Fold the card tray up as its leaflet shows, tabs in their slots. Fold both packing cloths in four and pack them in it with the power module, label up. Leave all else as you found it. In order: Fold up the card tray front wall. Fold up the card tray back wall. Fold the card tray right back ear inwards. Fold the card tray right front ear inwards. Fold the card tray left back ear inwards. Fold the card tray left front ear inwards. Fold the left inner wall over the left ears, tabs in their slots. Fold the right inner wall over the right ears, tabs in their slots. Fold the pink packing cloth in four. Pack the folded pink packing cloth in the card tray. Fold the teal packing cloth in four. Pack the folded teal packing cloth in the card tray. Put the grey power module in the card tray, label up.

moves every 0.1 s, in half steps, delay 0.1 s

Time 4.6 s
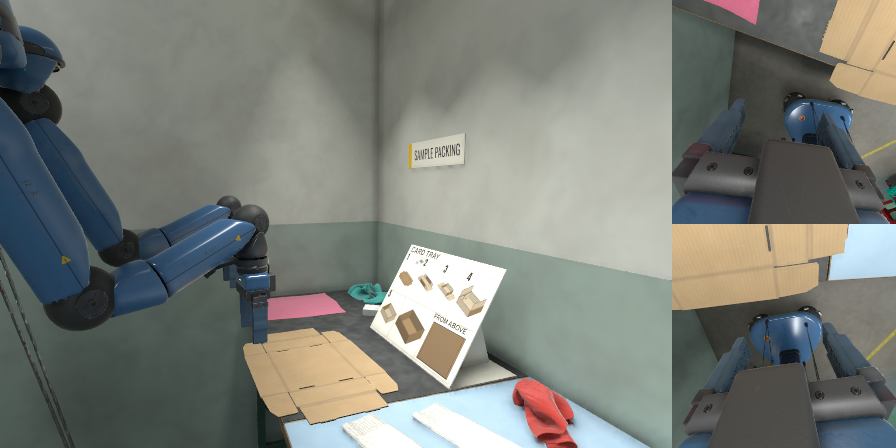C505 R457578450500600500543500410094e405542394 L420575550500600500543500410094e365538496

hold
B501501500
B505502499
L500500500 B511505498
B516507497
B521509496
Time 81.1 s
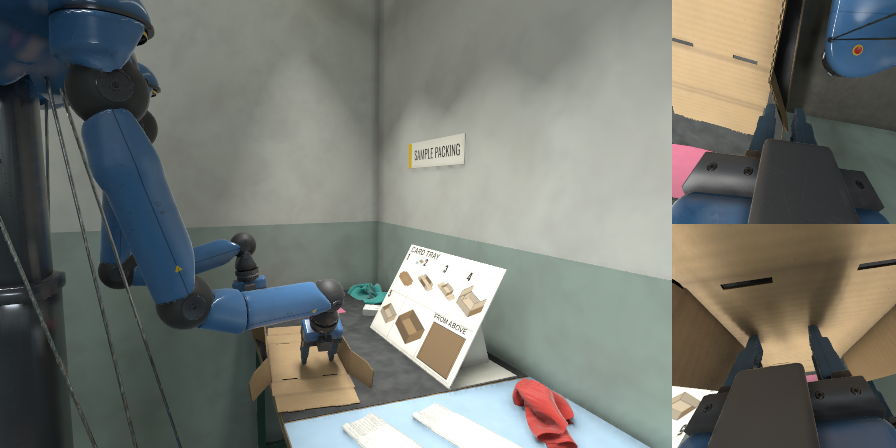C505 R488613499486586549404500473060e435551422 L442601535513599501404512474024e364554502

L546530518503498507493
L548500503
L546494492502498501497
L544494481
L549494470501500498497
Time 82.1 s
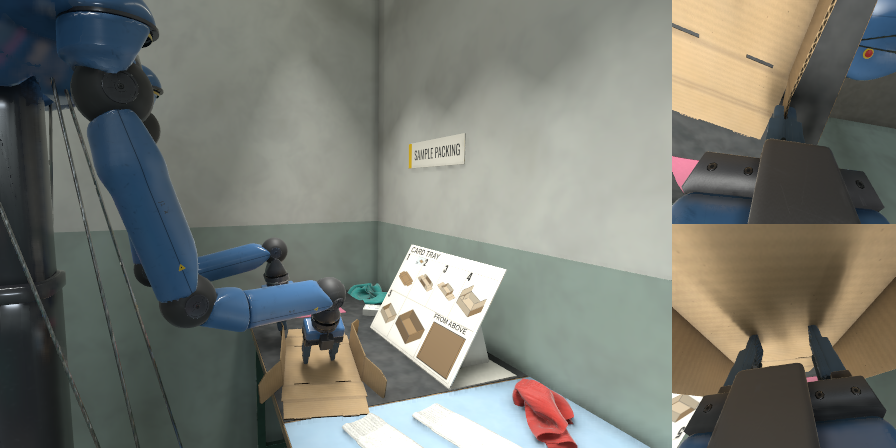C505 R488613499486587548404500472060e435551422 L461605531507600505404508473003e380554509

L511500473495500497500
L504500498
L499498523
L490498541
L480498549
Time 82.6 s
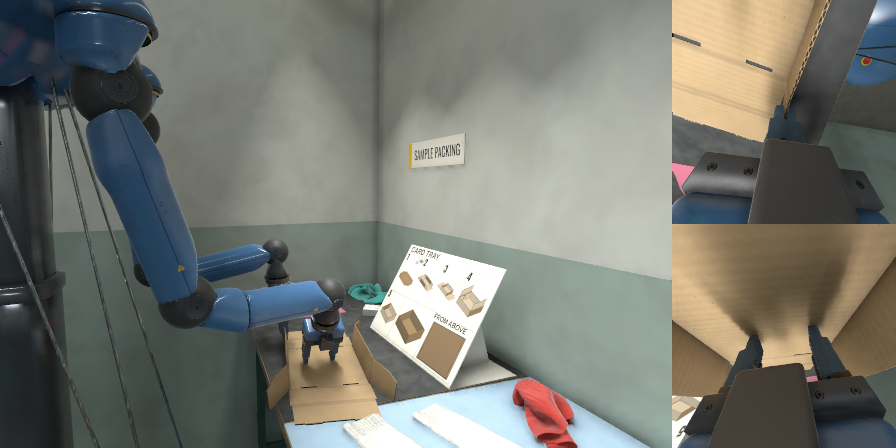C505 R488613499486586549404500472060e435551422 L463605527509600503404509473002e380554508

L466498547
L457500543
L461502534
hold
hold
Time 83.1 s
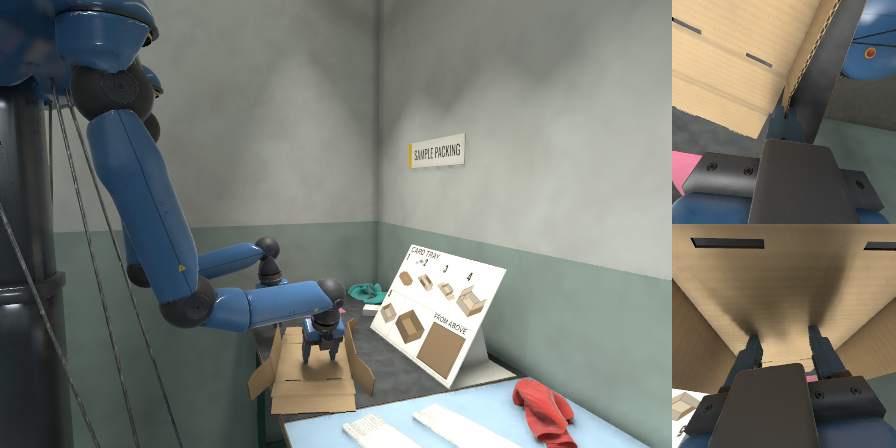C505 R488613500486586549404500472060e435551422 L456604537511599503405511472002e375555507

hold
R497510498
R497506498 L494502506
R498506499 L491502496
L487502487
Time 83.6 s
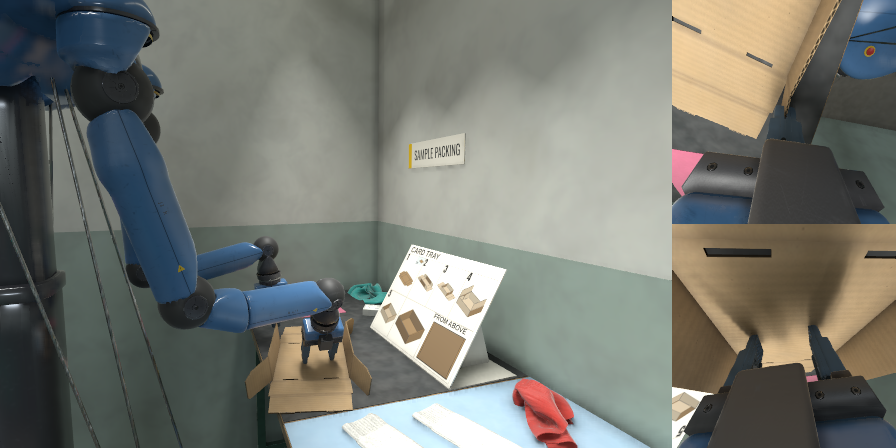C505 R488613500486586549404500472060e434551422 L455604538510599503404511472002e375555507

L483502482
L484502480
L486502481
L486502481
L486502481
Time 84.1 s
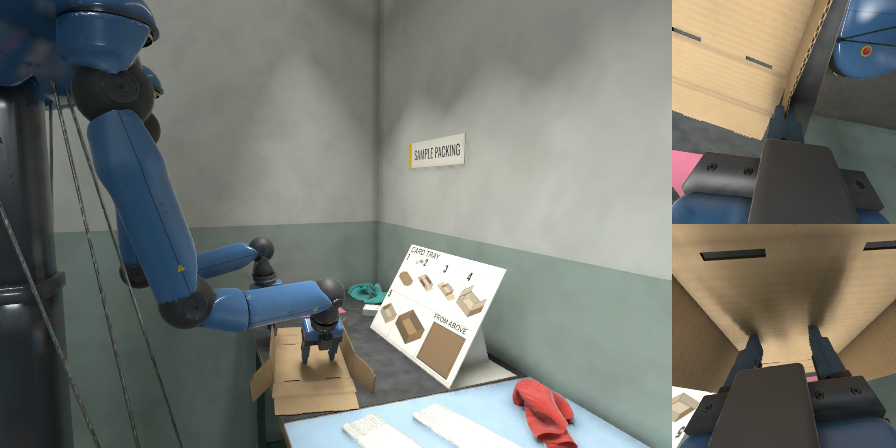C505 R488613499486587548404500472060e434551422 L452604534510599504405510472002e372555506

L487502479
L487502479
L487502479
L492502487
L496502495497502501538
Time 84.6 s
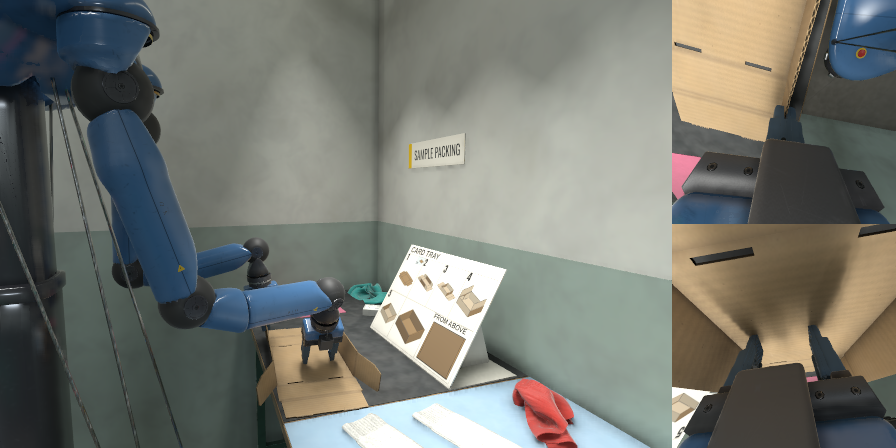C505 R488613499486587548404500472060e434551422 L449604530510599504404510472002e367554505

R499510502
R499516502
hold
hold
L501502498
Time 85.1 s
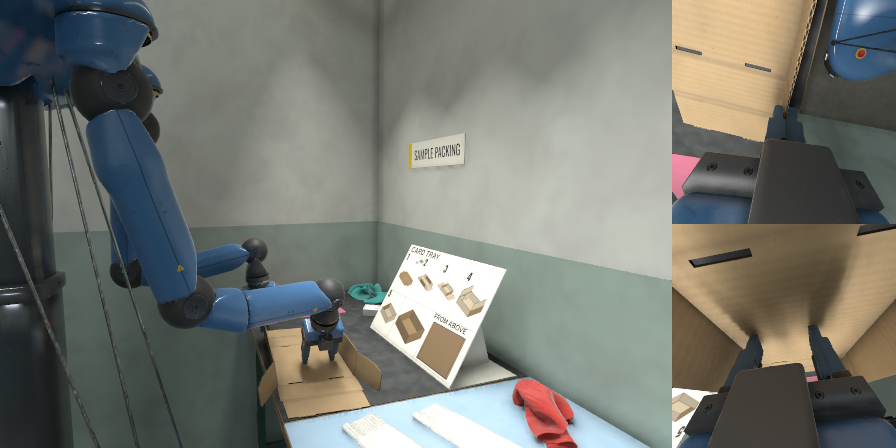C505 R488613499486586548404500472060e434551422 L448604529510599504404511473012e367554505

L502502501499500502500
R499516502
L502500501
hold
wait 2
R499504502 L504502505500500500504
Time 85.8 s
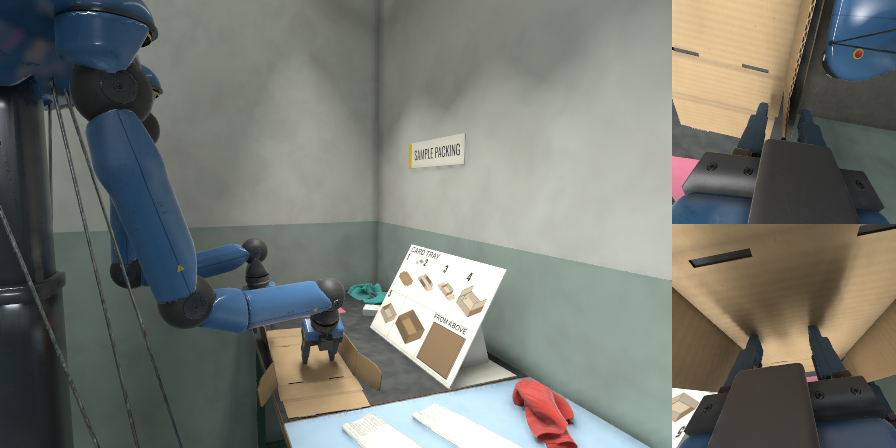C505 R488613499486586548404500472060e434551422 L448604529509600503404510473040e367554505

R498494499 L505502511500500500508
R492490480500502500500 L504500512
R487492458 L502500508500502500512
R485498447501504498500 L501500506
R486502450 L500498507500502500504
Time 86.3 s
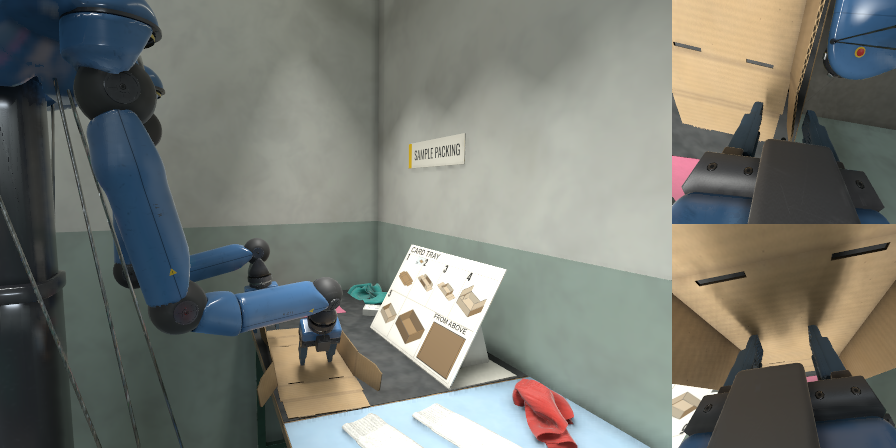C505 R486611492487587548403500474060e429553417 L449605531509600503404509474052e368554505

R492512468 L502500508
R497520491 L503502509500500500504
R502514501 L504502512500500500500
L507502512
L523502515
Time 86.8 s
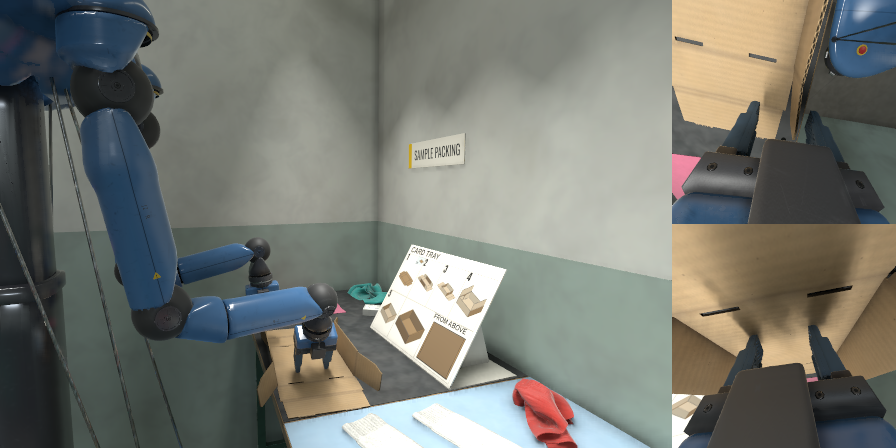C505 R485613488487586549403500474060e426553415 L450605534509600503404510474060e370554505

L542500520
L544498517
L538496508
L538496504
L540496500
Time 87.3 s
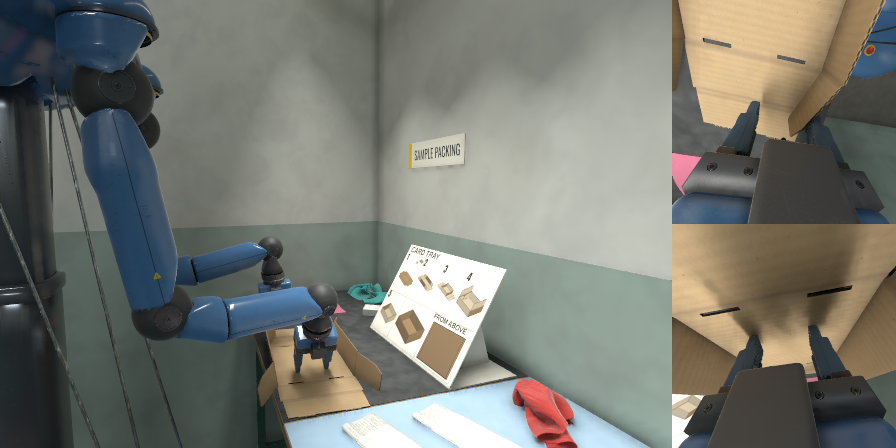C505 R485613488487586549403500474060e426553415 L460604537509600503404509474060e380554509

L543496493
L543498486
L539498478
L536498471
L530500465
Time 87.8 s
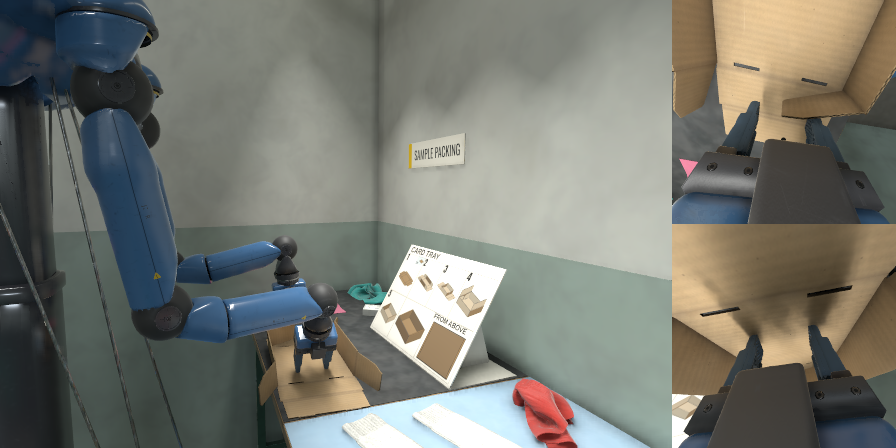C505 R485613488487586549403500474060e426553415 L470603533509600503404509474060e387553511

L525502462
L519502457
L512502457
L505502474
L502500497
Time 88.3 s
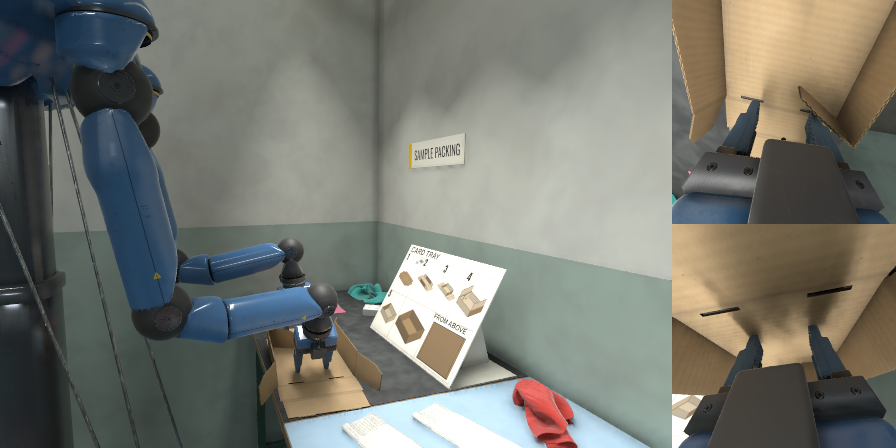C505 R485613488487586549403500474060e426553415 L474604522509600503404509475060e391553509

L500500522
L494500542
L485500548
L478500543
L473502537
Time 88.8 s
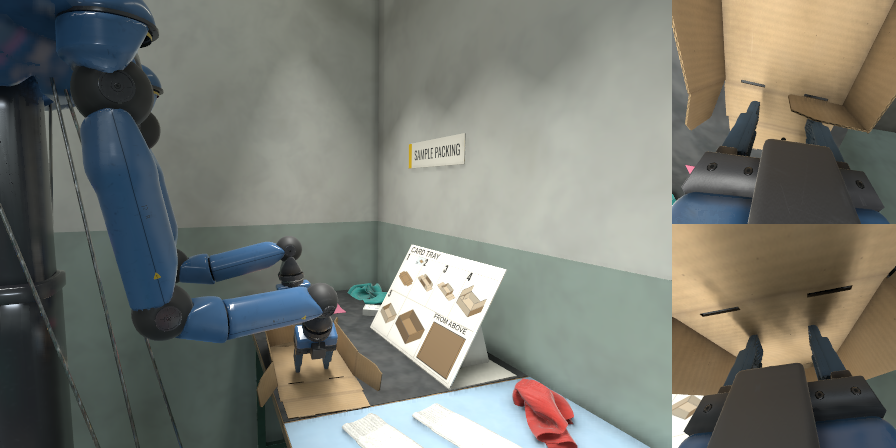C505 R485613488487586549403500474060e426553415 L472603530509600502404510474060e390553510

L467504531
L479502517
L496502507
hold
hold
